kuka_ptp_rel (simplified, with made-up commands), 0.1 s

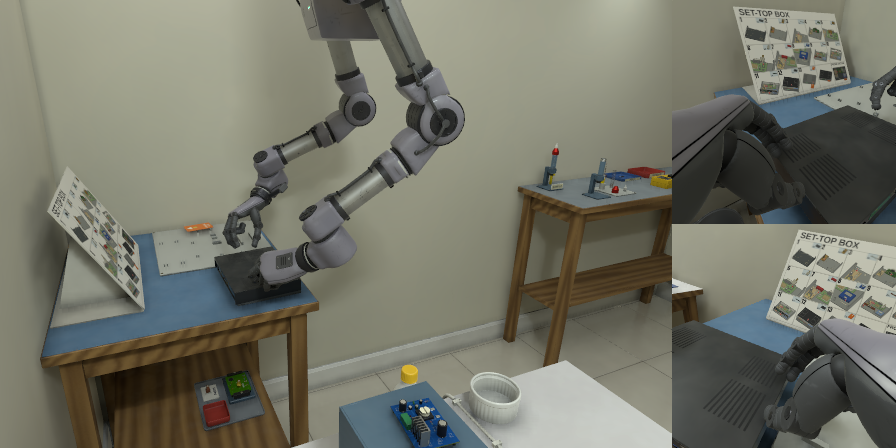R joints -26 6 91 69 -42 -56, 249 -146 61, -1 48 -88, 91 37 19, 37, tips 15 20 124, 23 72 125, 5 73 125, -11 40 66, -27 37 59. L joints -37 -3 91 88 -27 -65, 182 78 59, 16 -60 -79, -98 -4 -17, 38, tips 15 -19 124, 23 -73 126, 5 -73 125, -11 -40 66, -27 -38 59. Torso joints 719. Base. Camera 188 1105 566, -14 -93 -34, -99 15 1

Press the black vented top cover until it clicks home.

R: PTP_REL {A1 0.11, A2 0.43, A3 -0.82, A4 2.29, A5 1.11, A6 -0.41}
R: GRIP(36.0)
R: SET_thumb({thumb_x 0.2, thumb_y 0.7, thumb_z 1.1})
R: SET_middle({middle_x 0.0, middle_y -1.1, middle_z 0.0})
L: PTP_REL {A1 -0.10, A2 0.71, A3 -0.92, A4 5.27, A5 1.45, A6 -1.62}
L: GRIP(37.7)
